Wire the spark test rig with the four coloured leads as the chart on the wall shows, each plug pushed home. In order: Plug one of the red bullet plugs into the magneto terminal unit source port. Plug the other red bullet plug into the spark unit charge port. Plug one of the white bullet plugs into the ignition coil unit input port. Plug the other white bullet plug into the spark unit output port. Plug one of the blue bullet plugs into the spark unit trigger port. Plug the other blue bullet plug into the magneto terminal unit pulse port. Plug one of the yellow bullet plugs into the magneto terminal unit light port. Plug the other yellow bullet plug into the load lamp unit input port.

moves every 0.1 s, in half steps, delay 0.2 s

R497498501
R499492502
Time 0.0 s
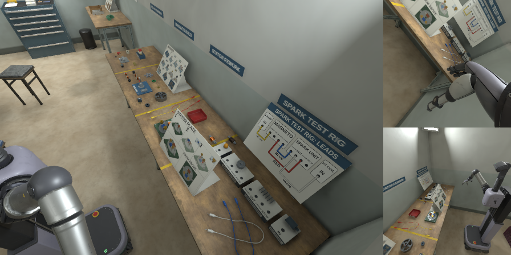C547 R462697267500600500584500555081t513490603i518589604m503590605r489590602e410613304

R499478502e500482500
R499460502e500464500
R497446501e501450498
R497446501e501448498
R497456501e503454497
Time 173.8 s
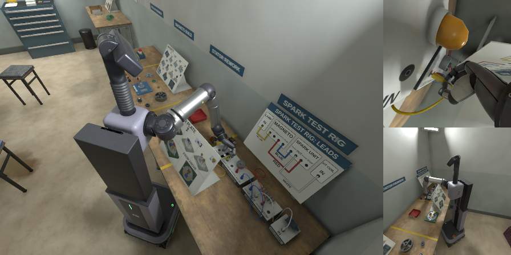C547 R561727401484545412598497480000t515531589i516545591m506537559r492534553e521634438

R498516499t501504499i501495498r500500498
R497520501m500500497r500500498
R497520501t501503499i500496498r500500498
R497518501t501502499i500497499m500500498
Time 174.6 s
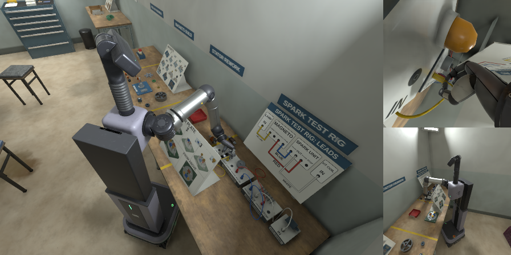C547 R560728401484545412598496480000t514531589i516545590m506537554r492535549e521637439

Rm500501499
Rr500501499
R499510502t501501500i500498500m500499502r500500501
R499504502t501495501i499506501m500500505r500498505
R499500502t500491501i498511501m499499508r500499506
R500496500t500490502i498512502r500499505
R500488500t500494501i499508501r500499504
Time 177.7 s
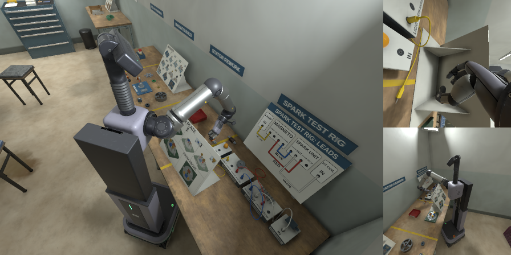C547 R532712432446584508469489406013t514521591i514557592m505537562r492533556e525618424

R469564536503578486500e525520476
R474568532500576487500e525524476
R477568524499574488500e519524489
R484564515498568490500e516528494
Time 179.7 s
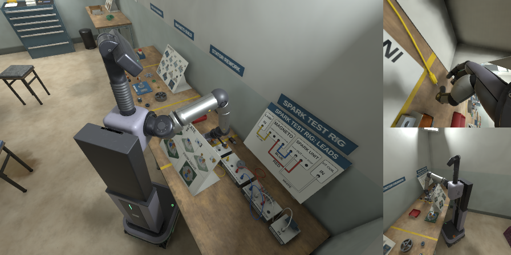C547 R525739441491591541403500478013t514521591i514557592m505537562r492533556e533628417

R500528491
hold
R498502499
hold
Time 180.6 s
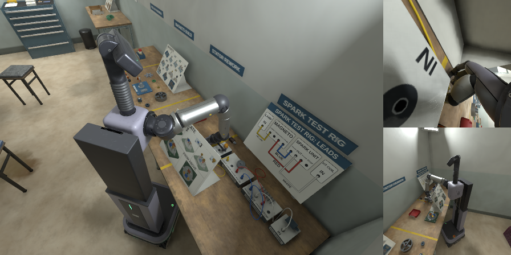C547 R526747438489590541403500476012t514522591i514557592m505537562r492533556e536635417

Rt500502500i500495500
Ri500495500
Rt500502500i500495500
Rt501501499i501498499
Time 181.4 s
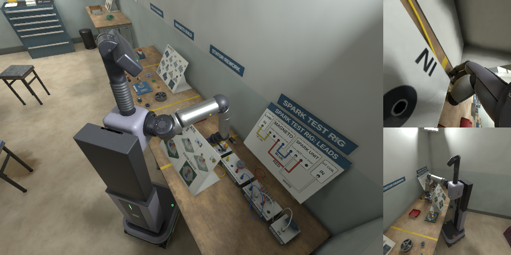C547 R526747438490590541403500476003t514527590i515549591m505537562r492533555e536635417

Rt500504499i500495498r500500498
Rt501504499i499494497m500500497r500500498
Rt502507498i501492496r500500498
Rt502504499i501495498m500500497r500500498
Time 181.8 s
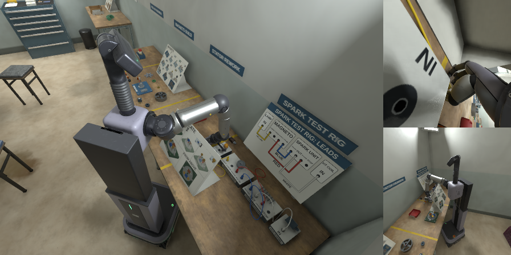C547 R526747438490591541403500476002t514528589i517548591m505537558r492534552e536635417

Rt501507497i500493496r500500498
Rt501508496i500492495m500500498r500501498
Rt501504498i501496498m500501498r500501498
hold
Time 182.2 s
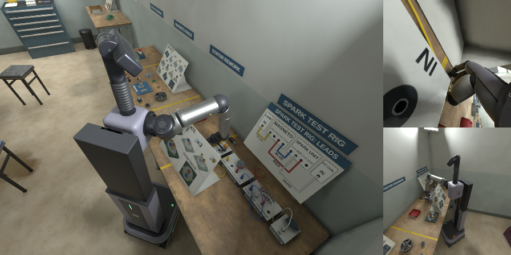C547 R526747438490591541403500476002t515528590i516548591m505537555r492534550e536635417

Rr500501499
Rt500507498i501493498
hold
Ri500493497r500501499
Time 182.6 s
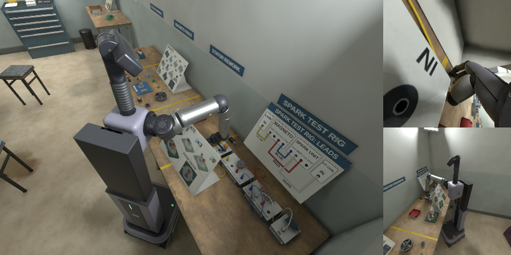C547 R526747438490590541403500476003t515527590i516548591m505538553r492535548e536635417

Rt501509496i501491495
Rt501511495i502490494
R497498501501502498500t502513494i503488493
R497490501504508491500t502515493i503487492
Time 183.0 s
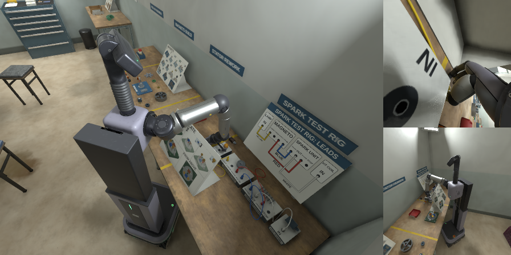C547 R526747438490591541403500476003t515527590i515548591m505538553r491536547e536635417

R495478502511516483500t502513494i503488493
R493468501514524471500t501508496i502492495
R490466497513528464500t500506497i501493496
R492466498507526459500
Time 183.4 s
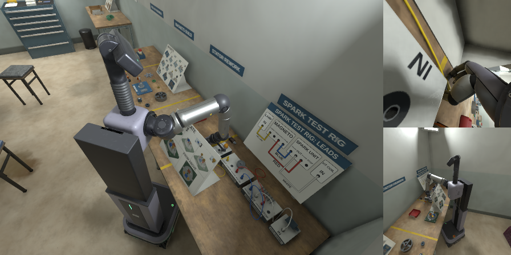C547 R526746439495590544402504480002t515528590i515548591m505538553r491536547e536633415

R494470499499524457500
R496470498491520455500
R502470496485516453500
R508466493478514449500
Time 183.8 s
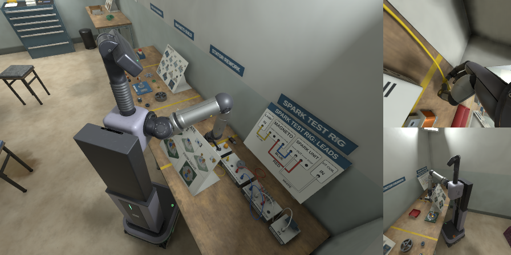C547 R526740439523586546404528496003t515527590i515548591m505538553r491536547e536623404

R518464491473514445500
R532468489466514441500e472468549
R544472488462514437500e460472583
R548472483457512437500
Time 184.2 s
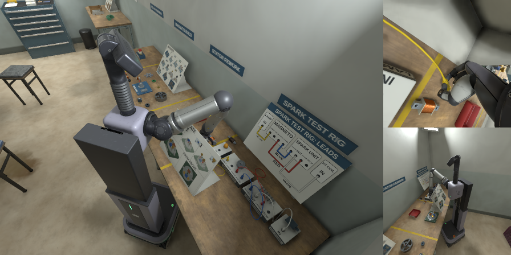C547 R528735437551579533416554500003t514527590i515548591m505538553r491536547e533617400

R545468480454508440500
R542460474449502444500
R538456467444496451500t501508497i502492495
R532454462438490459500t501507497i501493496
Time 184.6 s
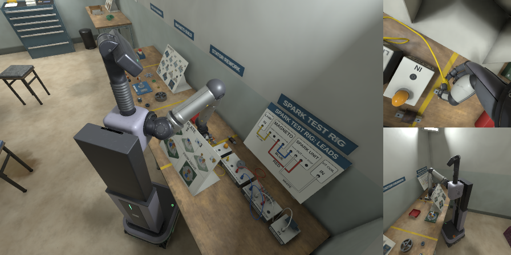C547 R537729433578561511440579488003t514528590i515548591m505538553r491536547e525612416

R527456458433488468500t501509497i502491495
R523462458428484479500t501510496i502490494
R517472460426484487500t502512495i503489493
R515488460426482497500t502513493i502487491
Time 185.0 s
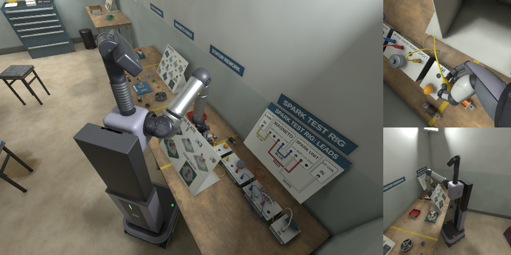C547 R543721426592540497463582456003t515528590i515548591m505538553r491536547e511612434

R510502465427484504500t502512494i503488492
R508514470429484510500t501507497i502492496
R505520476429484512500t500506498i501493496
R503522484435484515500
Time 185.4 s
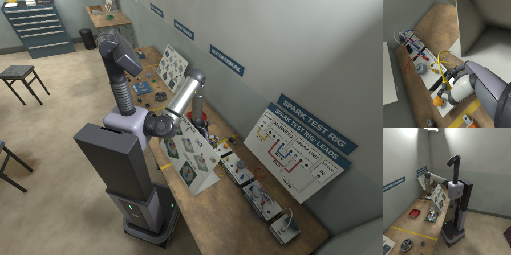C547 R547718419593534490471555422002t515528590i515548591m505538553r491536547e507618442

R504518491444486515500t501508497i502492495
R504514497454488513500t501506497i501493496
R502510501463492511500
R499506502477494507500
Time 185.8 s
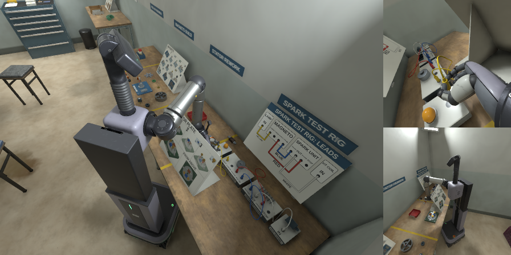C547 R548722416591538485476518405003t515528590i516548591m505538553r491536547e508630447

hold
hold
hold
hold
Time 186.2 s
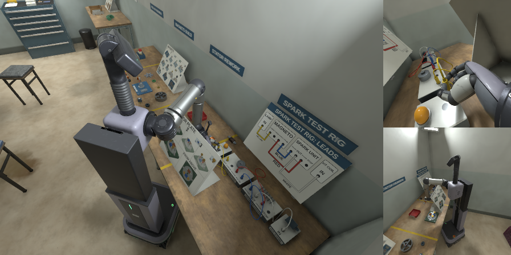C547 R548723416590540482480501402003t515527590i515548591m505538553r491536547e508635449

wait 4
R505502509497500496500
R511508519496500494500
R516512526495500491500
R516512528496500489500
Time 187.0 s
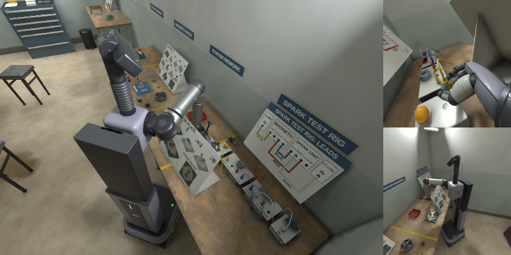C547 R549724417590539482480500402003t515527590i515548591m505538553r491536547e508635449

R511514523
R507514517499500493500
R503512508
hold
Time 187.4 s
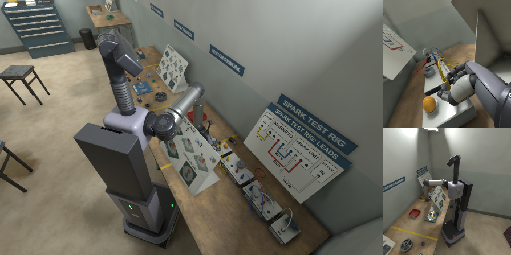C547 R552726421592534481480499402003t515527590i515548591m505538553r491536547e508640450

hold
hold
hold
hold
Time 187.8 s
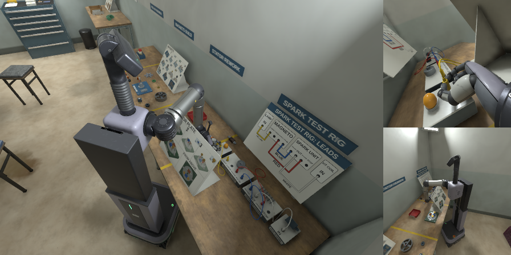C547 R552727422593532481480499402003t515527590i515548591m505538553r491536547e508643451

R498498499499500502500
R498498499499500506500
R497498501499500511500
R497500501
R498504499
R498506499
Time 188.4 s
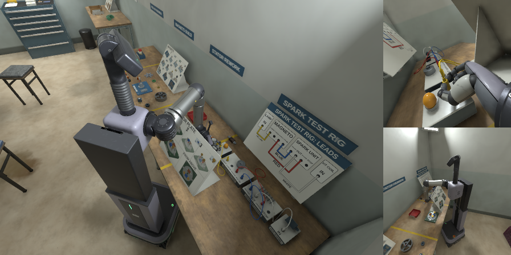C547 R552727422592535481480498402003t515527590i515548591m505538553r491536547e508642450

R498508499
R498508499
R498508499
R498508499
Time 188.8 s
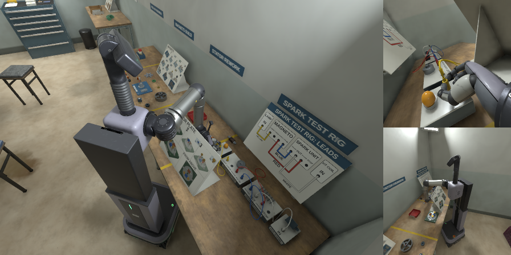C547 R552728422591537481480498402003t515527590i515548591m505538553r491536547e509642450

R497508501
R497508501t500507498
R497508501t500509497i502491495
R498508499t500510496i502490493
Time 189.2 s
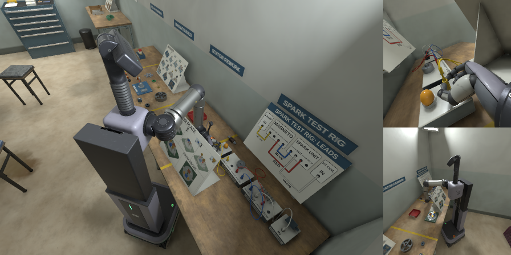C547 R552730422591537480480498402003t515527590i515548591m505538553r491536547e509644450

R498506499t501512495i503488492
Rt501513494i501487491
R498504499t501515493i501486491
hold
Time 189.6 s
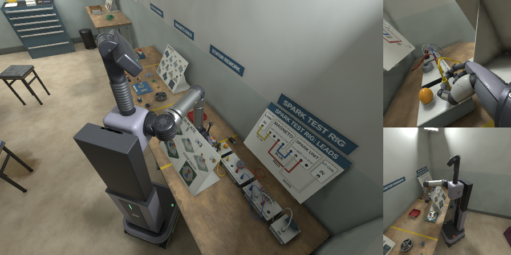C547 R552731422591537480480498402002t516528590i518547590m505538553r491536547e509645450

hold
hold
R499500502t500511495i502489493
R498498499t500504499i501496498
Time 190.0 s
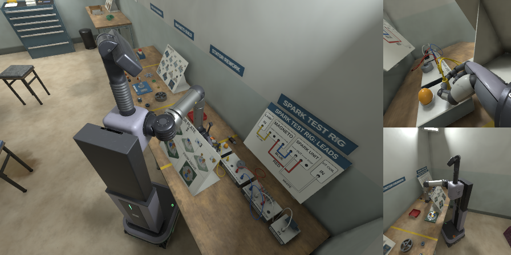C547 R552731422591537480480498402002t516528590i515548591m505538553r491536547e509645450

Rt500499500i499501500
Rt500498500i499502500
R500496500t500497501i499503500
R499492502
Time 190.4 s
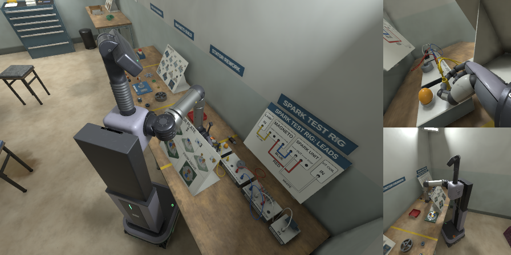C547 R552731422591537481480498402004t516527590i516549591m505538553r491536547e509645450

R499484502t500498500
R497478501t500500499i500503500m500499502r500499502
R498478499t500501499i500502500
R498482499m500499505r500499504
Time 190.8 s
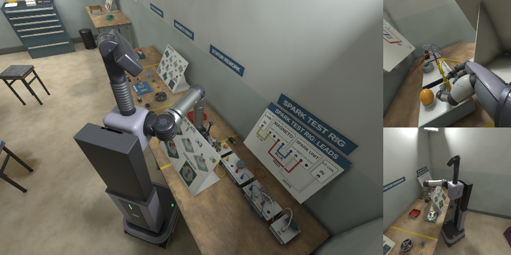C547 R552730422591537480480498402008t516524591i515551591m505538553r491536547e509644450

Rt499500500m500500505r500499505
R498494499i499501500m500500505r500499505
Rm500500504r500499504
Ri500501500m500500503
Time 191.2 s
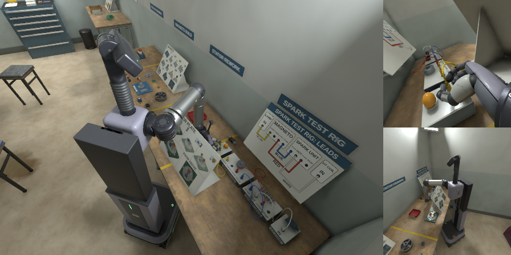C547 R552727422591537481480498402008t515525590i515553591m505536558r492534552e509641450

Rr500500502
Rt500504500i501496500
Rt500505500i500495500m500500501
Ri500495500
Ri500497500
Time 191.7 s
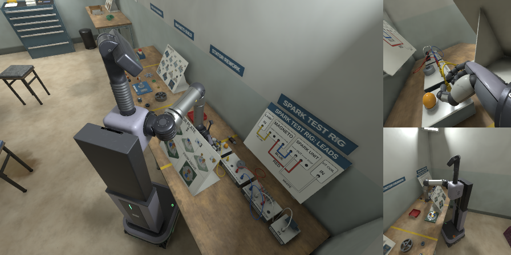C547 R552727422591537480480498402007t515525590i515554591m505536562r492534555e509641450

hold
Rt500502500
Rt500502499i501496498m500500499r500500499
Rt500501500i500499500m500501500r500499500
Rt501503498i501496498m500500499r500500499
R498502499t501505497i501495497m500500497r500500497
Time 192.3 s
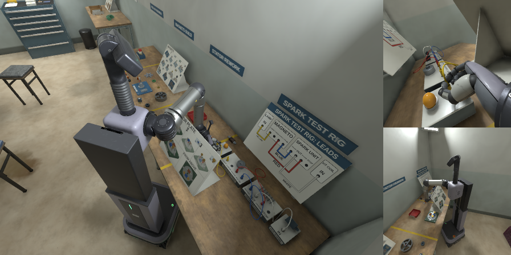C547 R552727422591537481480498402000t515531590i516547591m505536562r492534555e509641450

R498504499t500503499i500497499
R498508499t500501500i500499500m500500497
R497512501m500500497r500500498
R500516500
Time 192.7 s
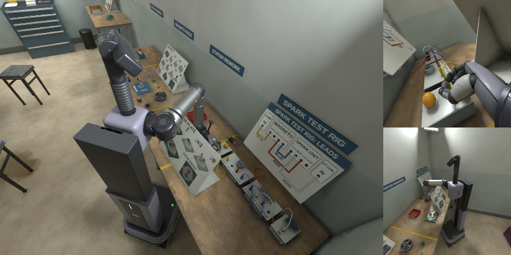C547 R552727422591537480480498402000t515532589i516546590m505536559r492534553e509641450

R500516500r500501498
R498518499
R497518501
R499514502i500498500
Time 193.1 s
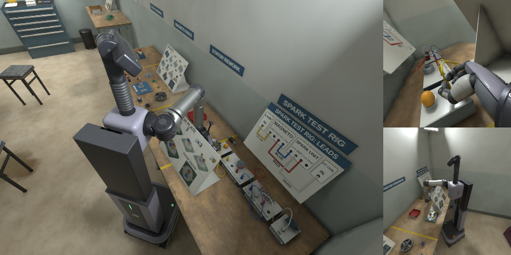C547 R552729422591537480480498402000t516531590i516546590m505536557r492534550e509643450

Rt499502499
Rt499503499i500497500m500501499r500501499
Rm500501498
Rt499504499r500501498
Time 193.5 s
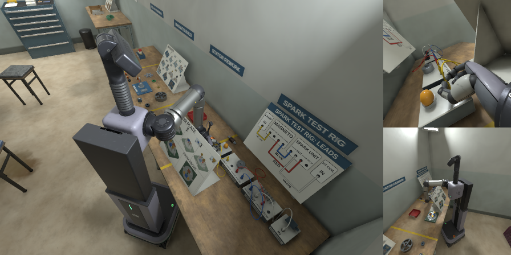C547 R552730422591536480480498402000t516531589i516546590m505537556r492535550e509644450

hold
R499506502t498501500i499501500m500500501r500499501
R499502502t498495502i499507501m500499504r500499504
R500498500t498491502i498511501m500500505r500499505
R500496500t498490502i498511502m500500503r500499505
R498492499i498509502m500500504r500499504
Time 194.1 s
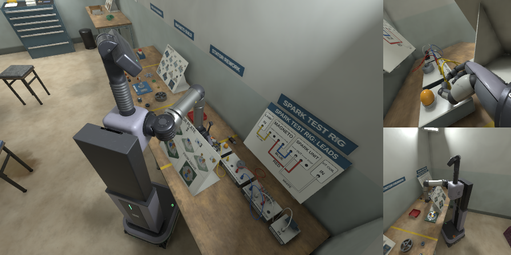C547 R552730422591537481480498402001t515529590i516548590m505537557r492535551e509644450

R494488499t500498499i500503500
R488486501i500499500
R483484503i500499500
R475478506
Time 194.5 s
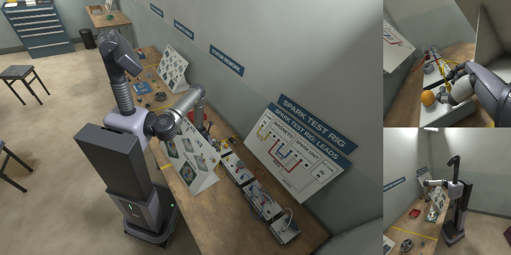C547 R552729422591537481480498402014t514521591i514558591m505537562r492534555e509643450

R466468506
R466446506
R470426503
R476412504500500500500
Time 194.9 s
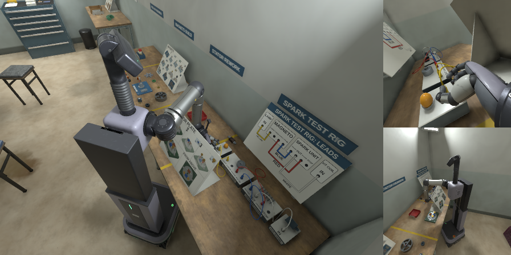C547 R548725423591537481480498402013t514521590i514557592m505537562r492534556e507639450

R477406502
R477406502
R476404504
R478404505
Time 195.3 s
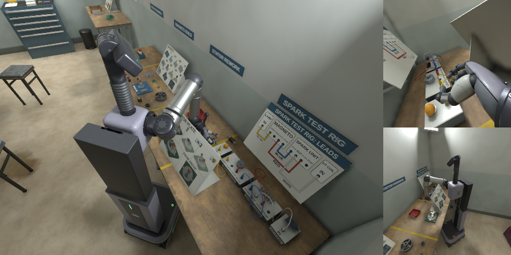C547 R544710424591538481480498402013t514521590i514557592m505537562r492534556e505626448

R479410503
R484438501
R491468500
hold
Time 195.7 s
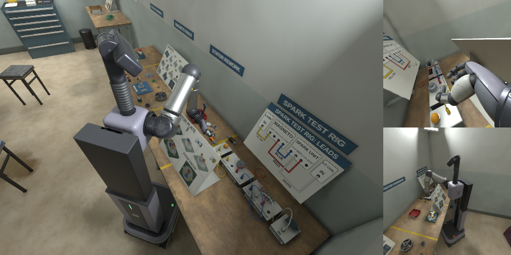C547 R540694425591538481480498402013t514521590i514557592m505537562r492534556e501611441

hold
hold
hold
hold
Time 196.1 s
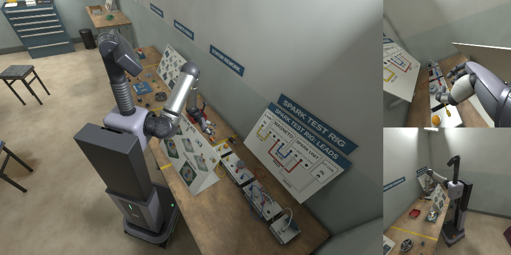C547 R540692425591537481480498402013t514521590i514557592m505537562r492534556e500608439

hold
hold
hold
hold
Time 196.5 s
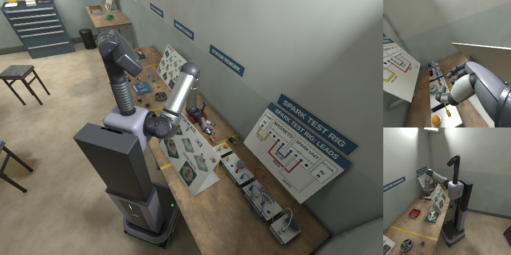C547 R540692425591537481480498402013t514521590i514557592m505537562r492534556e500608439

hold
hold
